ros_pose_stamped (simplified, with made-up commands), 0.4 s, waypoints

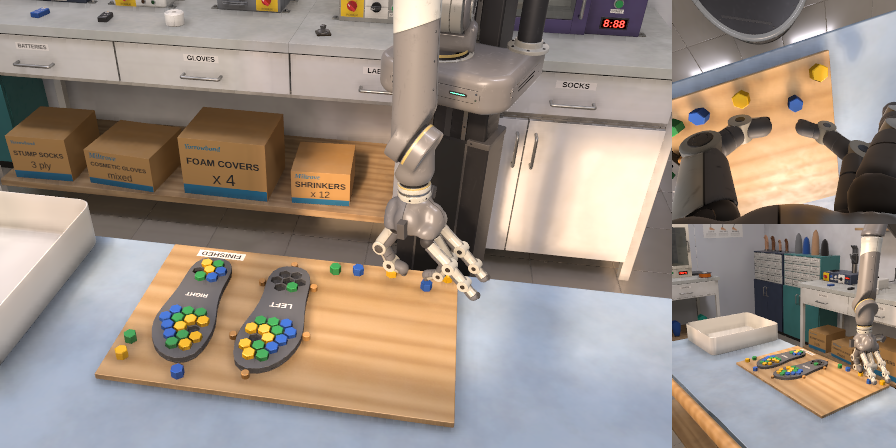R 427 145 55, 0 10 -100, -5 99 10, 29, tips 0 -27 158, 30 124 157, 0 25 160, -30 125 157. Base. Camera 1385 535 862, -71 -42 -56, -52 86 1
pose: {position: {x: 0.4269, y: 0.1455, z: 0.0545}, orientation: {x: -0.025, y: 0.998, z: 0.049, w: 0.001}}
gripper: {position: 0.0287}
thumb: {thumb_x: 0.0000, thumb_y: -0.0273, thumb_z: 0.1582}
index: {index_x: 0.0303, index_y: 0.1243, index_z: 0.1571}
middle: {middle_x: 0.0000, middle_y: 0.0247, middle_z: 0.1603}
ring: {ring_x: -0.0303, ring_y: 0.1248, ring_z: 0.1569}
base: {forward: 0.0000, left: 0.0000, turn_left: 0.000}

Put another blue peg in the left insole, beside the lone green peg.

pose: {position: {x: 0.4142, y: 0.1622, z: 0.0466}, orientation: {x: 0.002, y: 0.999, z: 0.051, w: -0.002}}
thumb: {thumb_x: 0.0000, thumb_y: -0.0274, thumb_z: 0.1584}
index: {index_x: 0.0303, index_y: 0.1240, index_z: 0.1575}
middle: {middle_x: 0.0000, middle_y: 0.0248, middle_z: 0.1602}
ring: {ring_x: -0.0303, ring_y: 0.1251, ring_z: 0.1571}
base: {forward: 0.0001, left: 0.0000, turn_left: 0.000}
